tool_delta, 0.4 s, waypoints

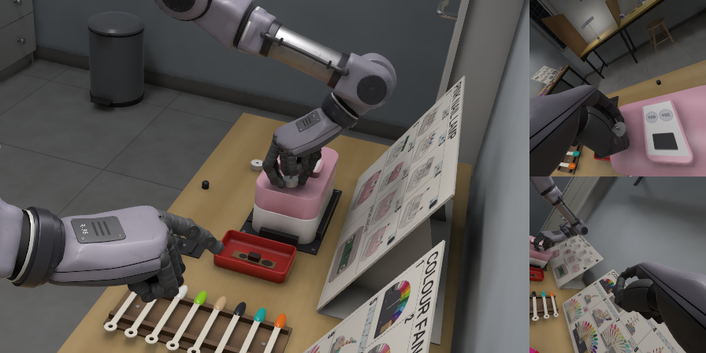R -52 467 526, 44 88 20, 79 -48 37, 0, tips 32 78 95, 26 110 122, 5 41 64, -11 37 59, -27 36 54. L 107 643 1029, 0 100 0, 99 0 16, 22, tips 16 -28 124, 22 -65 126, 5 -64 125, -12 -43 56, -28 -41 51. Base. Camera 759, 5 53 85, 100 -10 0

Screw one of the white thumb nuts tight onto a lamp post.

R500500500t500501500i500500500m500500500r500500500l500500500 L501500500500500457513t500507500i501492500m500492500r500502504l500502503 B500500500
